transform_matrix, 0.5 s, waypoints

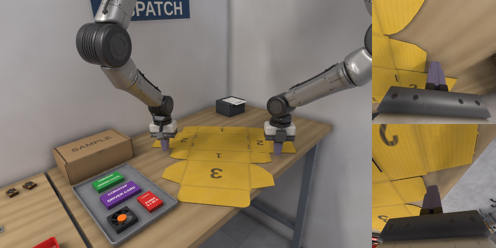R 40 -140 884, 0 0 -100, -7 -100 0, 0. L 70 279 884, 0 0 -100, 7 100 0, 0. Base. Camera -725 72 1321, 91 14 -39, 12 -99 -6
right matrix: 0.997 -0.072 -0.003 0.040 -0.072 -0.997 -0.002 -0.140 -0.003 0.002 -1.000 0.884; gripper: 0.000
left matrix: -0.997 0.075 0.001 0.070 0.075 0.997 -0.002 0.279 -0.002 -0.002 -1.000 0.884; gripper: 0.000
base: 0.000 0.000 0.000

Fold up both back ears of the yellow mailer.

right matrix: 0.997 -0.072 -0.003 0.042 -0.072 -0.997 -0.002 -0.129 -0.002 0.002 -1.000 0.863
left matrix: -0.997 0.075 0.002 0.069 0.075 0.997 -0.002 0.269 -0.002 -0.002 -1.000 0.863
